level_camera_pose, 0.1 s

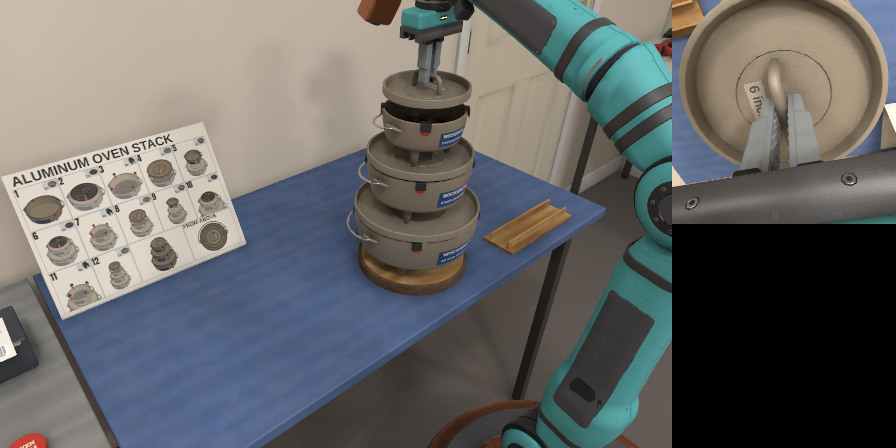R 165 330 959, 0 100 0, -78 0 -62, 8. Camera 762, -1 57 82, 100 1 0
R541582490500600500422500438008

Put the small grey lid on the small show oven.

R541586490500600500422500437000
